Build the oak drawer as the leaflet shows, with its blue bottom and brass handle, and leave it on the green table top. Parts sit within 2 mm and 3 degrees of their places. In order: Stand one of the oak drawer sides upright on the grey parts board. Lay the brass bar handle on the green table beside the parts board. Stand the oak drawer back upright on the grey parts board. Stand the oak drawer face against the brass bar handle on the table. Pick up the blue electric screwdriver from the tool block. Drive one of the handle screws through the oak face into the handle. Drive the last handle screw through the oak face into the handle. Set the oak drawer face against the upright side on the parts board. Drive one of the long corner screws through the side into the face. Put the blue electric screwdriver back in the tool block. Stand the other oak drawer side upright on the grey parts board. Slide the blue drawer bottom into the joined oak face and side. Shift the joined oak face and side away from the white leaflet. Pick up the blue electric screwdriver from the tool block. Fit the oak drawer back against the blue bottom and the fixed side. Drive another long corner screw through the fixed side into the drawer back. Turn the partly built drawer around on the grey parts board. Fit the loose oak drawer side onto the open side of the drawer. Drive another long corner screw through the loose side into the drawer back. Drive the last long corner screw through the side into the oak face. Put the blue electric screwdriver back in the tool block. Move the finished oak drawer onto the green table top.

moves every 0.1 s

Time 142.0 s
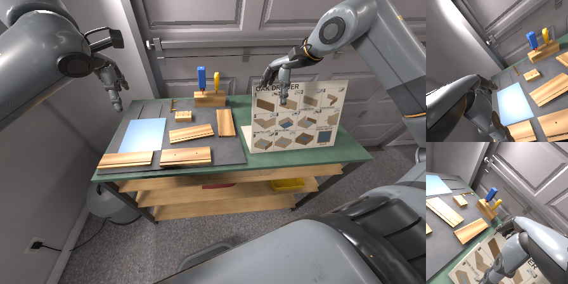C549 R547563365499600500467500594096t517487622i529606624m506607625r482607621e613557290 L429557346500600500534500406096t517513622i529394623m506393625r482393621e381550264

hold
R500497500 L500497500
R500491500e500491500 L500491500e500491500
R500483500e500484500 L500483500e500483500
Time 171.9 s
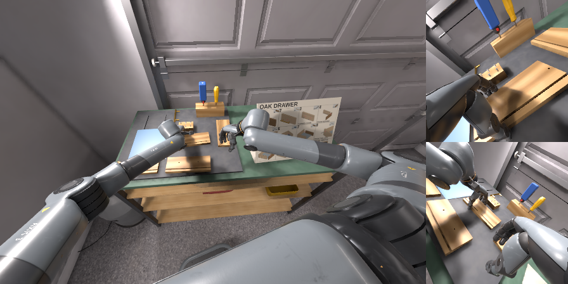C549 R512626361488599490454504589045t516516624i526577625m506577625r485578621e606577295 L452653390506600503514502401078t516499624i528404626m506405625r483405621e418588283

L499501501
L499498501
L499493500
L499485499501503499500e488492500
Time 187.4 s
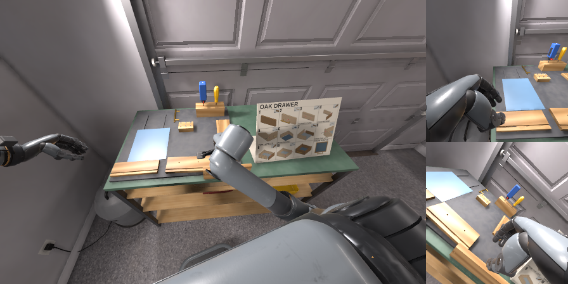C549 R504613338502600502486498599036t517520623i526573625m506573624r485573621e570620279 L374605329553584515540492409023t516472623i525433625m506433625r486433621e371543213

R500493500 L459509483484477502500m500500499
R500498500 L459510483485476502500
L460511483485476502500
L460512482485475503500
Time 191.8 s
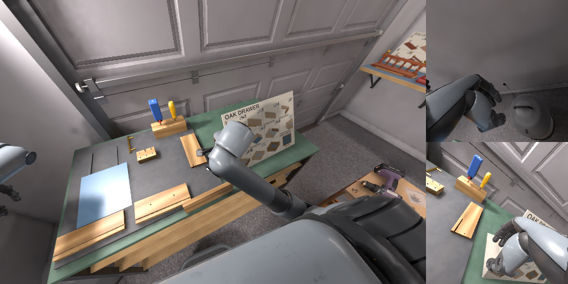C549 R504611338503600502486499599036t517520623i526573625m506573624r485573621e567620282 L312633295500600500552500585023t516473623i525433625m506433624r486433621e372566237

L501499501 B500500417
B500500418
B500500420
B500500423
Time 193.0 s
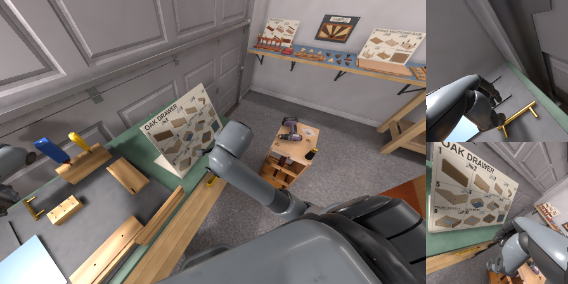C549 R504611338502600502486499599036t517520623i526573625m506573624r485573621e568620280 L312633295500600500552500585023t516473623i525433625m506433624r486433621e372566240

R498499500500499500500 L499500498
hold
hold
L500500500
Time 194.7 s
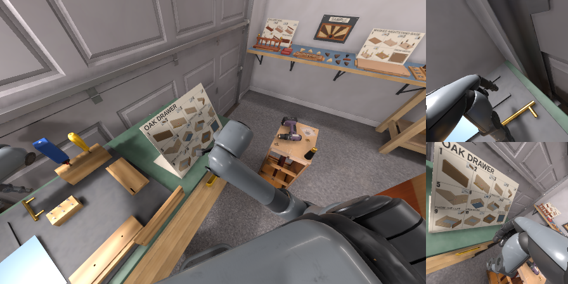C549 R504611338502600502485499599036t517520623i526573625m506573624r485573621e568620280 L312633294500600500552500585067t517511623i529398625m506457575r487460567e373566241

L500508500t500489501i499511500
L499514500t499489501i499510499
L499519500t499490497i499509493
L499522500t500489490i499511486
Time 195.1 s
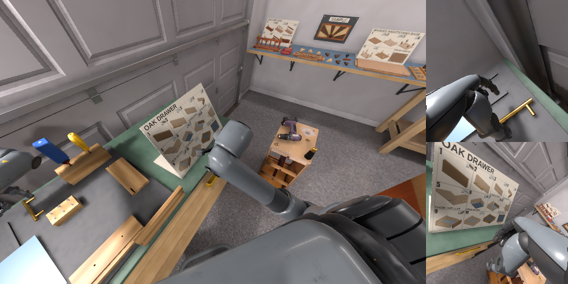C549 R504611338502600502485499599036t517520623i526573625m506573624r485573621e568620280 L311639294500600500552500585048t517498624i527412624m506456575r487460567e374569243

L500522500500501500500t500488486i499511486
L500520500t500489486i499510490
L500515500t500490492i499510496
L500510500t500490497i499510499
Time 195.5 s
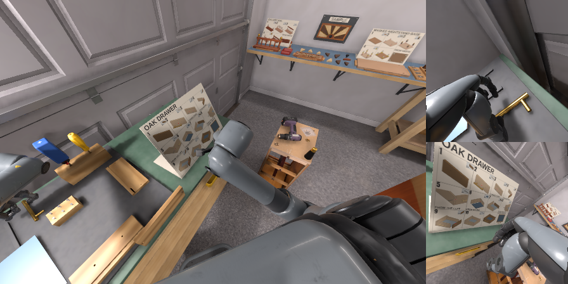C549 R504611338503600502485499599036t517520623i526573625m506573624r485573621e569620280 L311647294500600500553500585025t517483608i526427609m506456575r487460567e376573245

L500506500t500495499i499505500
Lt500497500i499504500
hold
Lt500498500
Lt500497500
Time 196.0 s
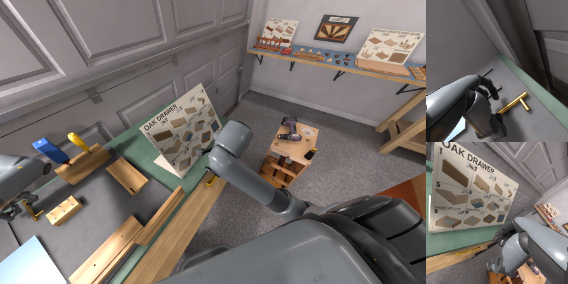C549 R504611338503600502485499599036t517520623i526573625m506573624r485573621e569620280 L311649294500600500553500585016t517477608i526434609m506456575r487460567e376574246

Lt500496500
Lt501499499i500502499m500500499r500500499
Lt500501500i500499500m500500499r500501500
Lt500499500i500499500m500501500r500501500
Lm500500501r500500501
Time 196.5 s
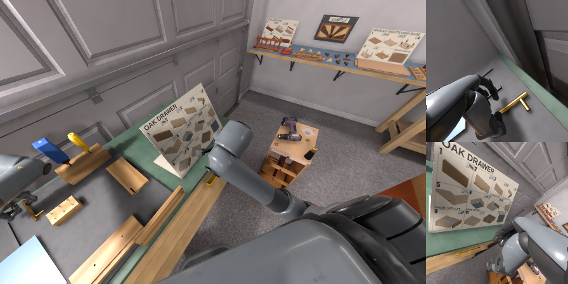C549 R504611338503600502485499599036t517520623i526573625m506573624r485573621e569620280 L311649294500600500553500585013t517474608i526434609m506457575r487460567e376574246

Lt500499500
hold
hold
hold
Lr500500499
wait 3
L499502501
L497504502
L497504503
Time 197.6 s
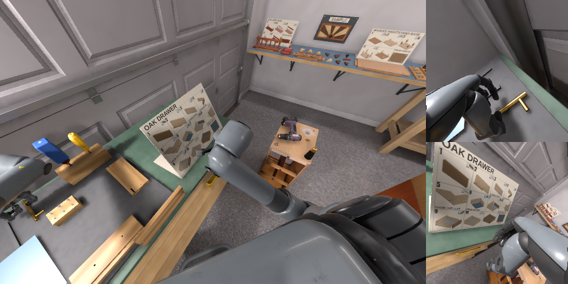C549 R504611338502600502485499599036t517520623i526573625m506573624r485573621e569620281 L311650295500600500553500585012t517474608i526433609m506456575r487460566e377575247

L497504502
L499505501
L500505500
L500505500
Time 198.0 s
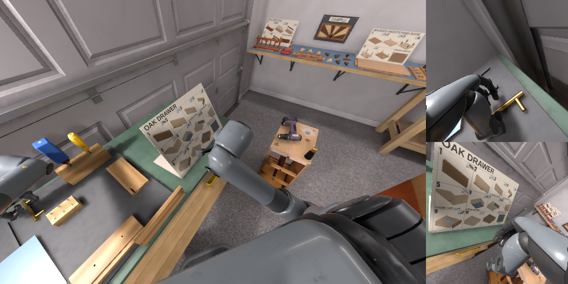C549 R504611338503600502485499599036t517520623i526573625m506573624r485573621e569620280 L310652295500600500553500585012t517474608i526433609m506456575r487460566e378576249

L500506500
L500506500
L500505500
L500505500
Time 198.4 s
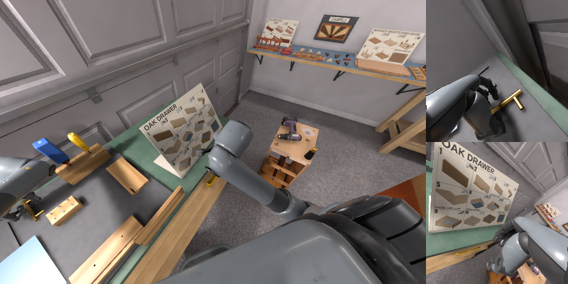C549 R504611338503600502485499599036t517520623i526573625m506573624r485573621e569620280 L310654295500600500553500585012t517474608i526433609m506456575r487460566e379577251

L500505500
L501506500500501500500
L500506500
L500506500
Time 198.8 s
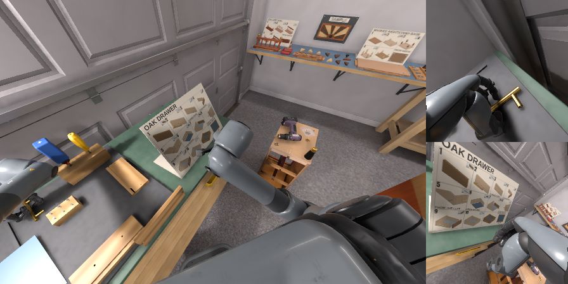C549 R504611338502600502485499599036t517520623i526573625m506573624r485573621e568620280 L310657295500600500553500585012t517474607i526434608m506456575r487460566e380579252

L500500500
Li500500501
hold
hold
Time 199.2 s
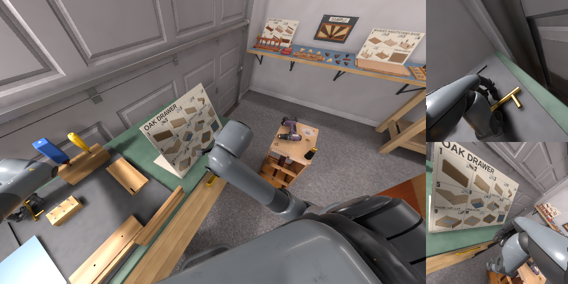C549 R504611338503600502485499599036t517520623i526573625m506573624r485573621e569620280 L310657295500600500553500585012t517474607i526434609m506456575r487460566e380579252

hold
hold
Lt500498500i500502500
Lt500495500i500505500
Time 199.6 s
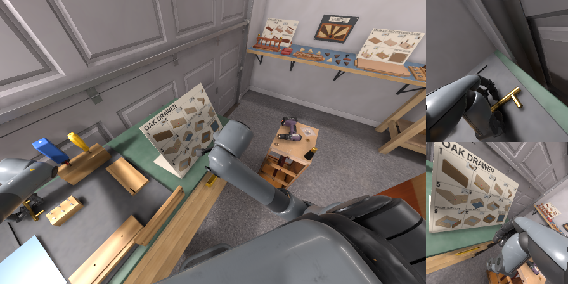C549 R504611338502600502485499599036t517520623i526573625m506573624r485573621e568620280 L310657295500600500553500585012t517474608i526434609m506456575r487460566e380579252

hold
Li500505500
Li500505500
Lt500499500i500505500
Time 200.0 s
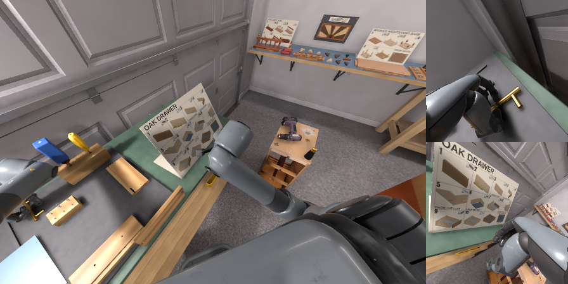C549 R504611338502600502485499599036t517520623i526573625m506573624r485573621e568620280 L310657295500600500553500585005t517469608i525440609m506456575r487460566e380579252

L500501500t500498500i500500501
Lt500497500i500498500
Lt500500499i500502499m500500499
Lt500498499i499505498m500500497r500500497
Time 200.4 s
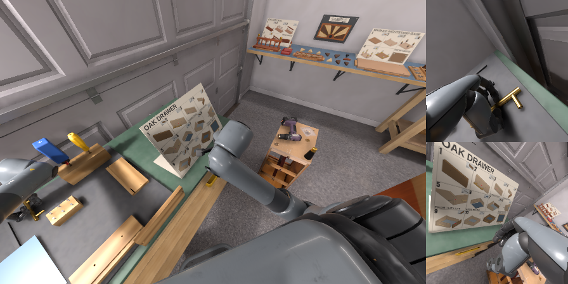C549 R504611338502600502485499599036t517520623i526573625m506573624r485573621e568620280 L310657295500600500553500585002t517467607i525441609m506456575r487460566e380579252

Lt500498499
L500501500t501496499i500505499m500500497r500500497
Lm500500497r500500497
Lm500500497r500500497
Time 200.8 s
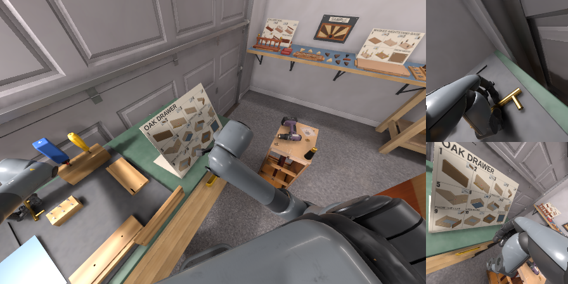C549 R504611338502600502485499599036t517520623i526573625m506573624r485573621e568620281 L310657295500600500553500585001t517468607i525444608m506456572r487460563e380579252

Lt501495498i500504498m500500497r500500497
L500500500m500500497r500500497
hold
L500499500m500500497r500499498
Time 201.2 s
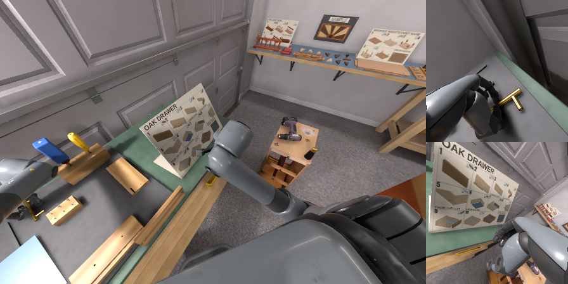C549 R504611338503600502485499599036t517520623i526573625m506573624r485573621e569620280 L310657295500600500553500585001t517468607i525444608m506456568r487460559e380579252

L500498500
L500497500m500500497r500499498
L500497500
hold
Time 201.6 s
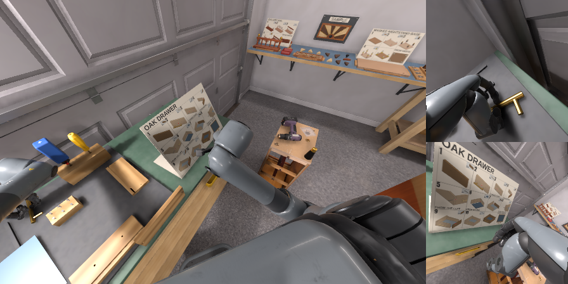C549 R504611338503600502485499599036t517520623i526573625m506573624r485573621e569620280 L310656295500600500553500585000t517467607i525444608m506456564r487459557e380578252

Li500504498m500499499r500498499
hold
hold
L500498499
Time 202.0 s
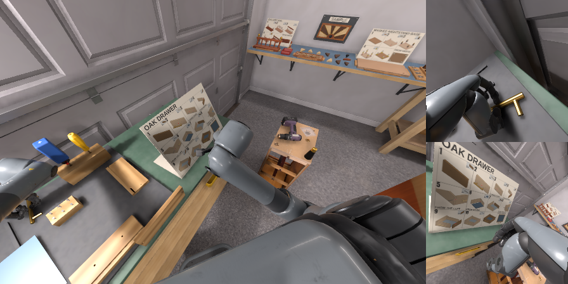C549 R504611338503600502485499599036t517520623i526573625m506573624r485573621e569620280 L310656295500600500553500585000t517467607i525445609m506455564r486457556e380578251

hold
L500497500
hold
hold
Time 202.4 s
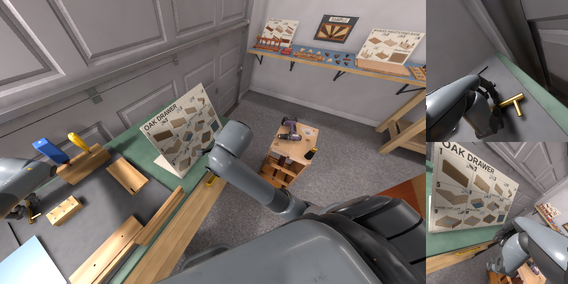C549 R504611338503600502485499599036t517520623i526573625m506573624r485573621e569620280 L310655295500600500553500585000t517467607i525445609m506455563r486457556e380578251

L501499500
L501498500
L500496500
L500496500
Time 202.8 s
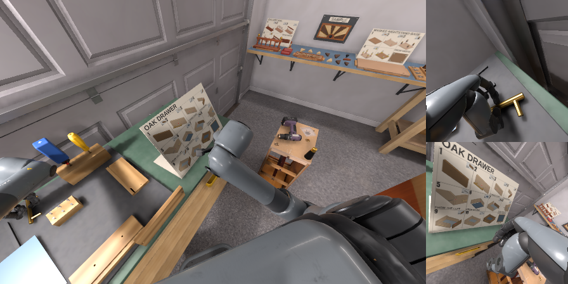C549 R504611338503600502485499599036t517520623i526573625m506573624r485573621e569620280 L310655295500600500553500585000t517467607i525445609m506455563r486457556e379578251

L500496500
hold
hold
hold
L500498500t500495499i499506497r500501501
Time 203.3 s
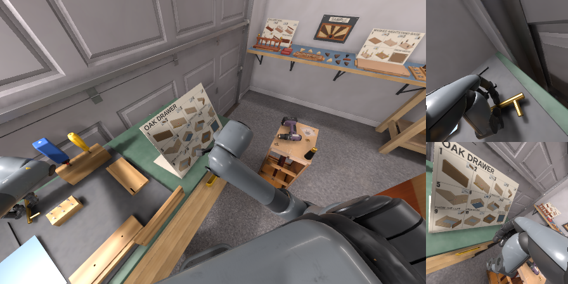C549 R504611338503600502485499599036t517520623i526573625m506573624r485573621e569620280 L310654295500600500553500585000t517467607i525445609m506455563r486457556e379577250

L500496500t501491497i499509495m500500501
L500493500t501490496i499510494
L501491499t502489495i499511493
L502487498m500500499
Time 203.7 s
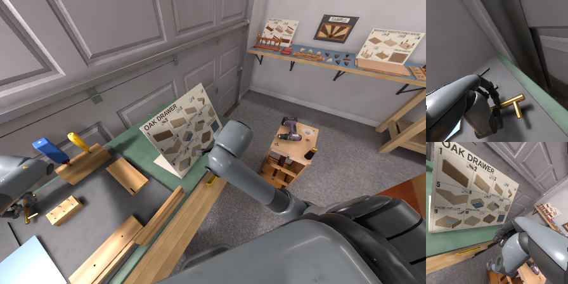C549 R504611338503600502485499599036t517520623i526573625m506573624r485573621e569620280 L310652295500600500553500585000t516466607i525445609m506455564r486458557e378576249

L503485498
L506483497500502500500
L509482496501503499500
L513481496501505499500
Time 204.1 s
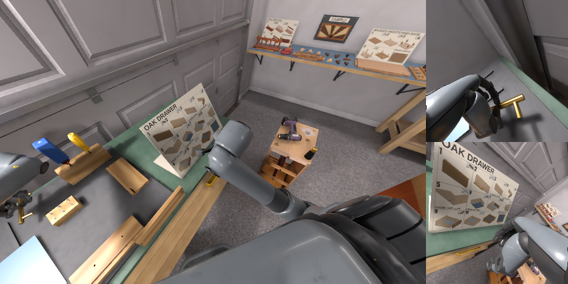C549 R504611338503600502485499599036t517520623i526573625m506573624r485573621e569620280 L312644294500600501556499583000t516466607i525445609m506455563r486458557e374572241

L517481496500507499500
L522482496500510498500
L525483496501512497500
L529485497501514497500e494478474
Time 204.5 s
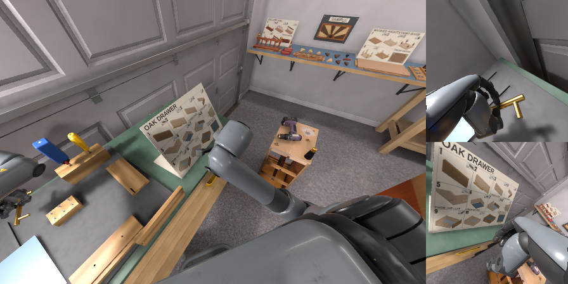C549 R504611338503600502485499599036t517520623i526573625m506573624r485573621e569620280 L321637293502600501567498574000t516466607i525445609m506455563r486458557e371565230

L531486500501516498500
L534487503501518498500
L536488505501519497500
L538489507501519498500
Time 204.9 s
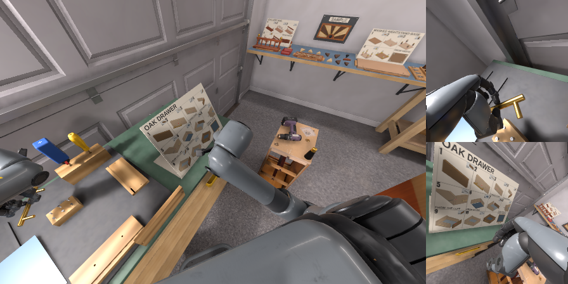C549 R504611338503600502485499599036t517520623i526573625m506573624r485573621e569620280 L336632294505600502584495555000t516466607i525445609m506455563r486458557e370557221

L539491509501519498500
L540493513502520498500
L541495515502520499500
L542496517501520500500
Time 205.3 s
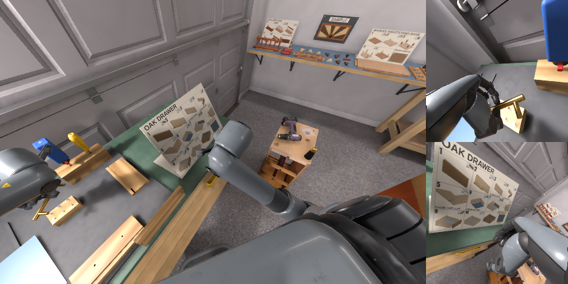C549 R504611338503600502486499599036t517520623i526573625m506573624r485573621e569620280 L353629299507600502596492528000t516466607i525445609m506455563r486458557e370554218

L542497518501520500500
L543497519501519500500e500506509
Re500500500 L543498519501518500500e500507511
L544498520501518501500
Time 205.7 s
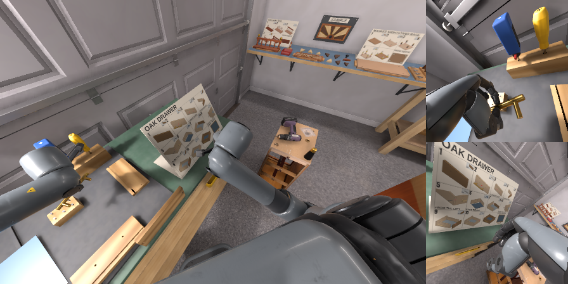C549 R504612338503600502486498599036t517520623i526573625m506573624r485573621e569620280 L371628307507600501600493500000t516466607i525445609m506455563r486458557e370557221

L544498520501518501500
L543495521501518501500
L543495519501517502500
L545494518501516502500
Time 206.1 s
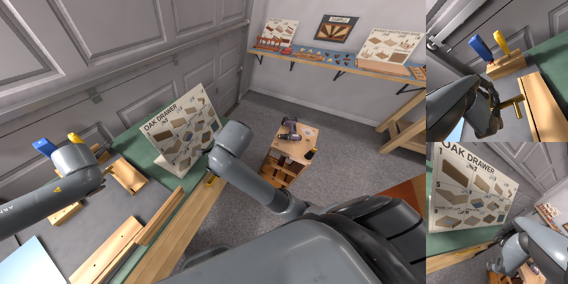C549 R504611338503600502486499599036t517520623i526573625m506573624r485573621e569620280 L390626316505600500596495474000t516466607i525445609m506455563r486458557e371564229

L545493517501515502500e505512525
L543492516500515502500
L539491514500513502500
L533492510500511501500
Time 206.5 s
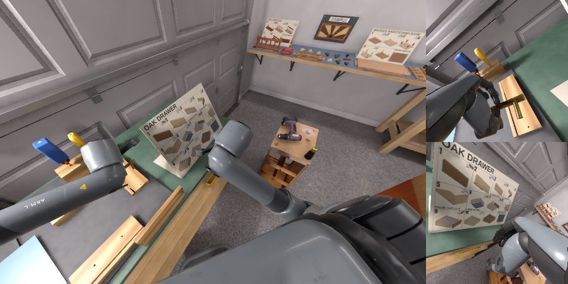C549 R504611338503600502486499599036t517520623i526573625m506573624r485573621e568620280 L408623322502600500589498454000t516466607i525445609m506455563r486458557e373569240

L527493507501509501500
L519494505500506501500t503489496i499512493
L512496503500504501500
L506498502
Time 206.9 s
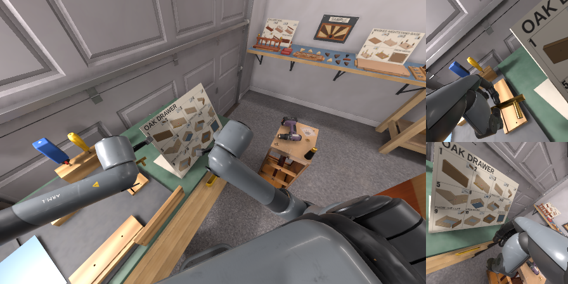C549 R504611338503600502485499599036t517520623i526573625m506573624r485573621e568620280 L417621325500600500584500445000t516466608i525445610m506455563r486458557e375571245

hold
hold
hold
B496500503
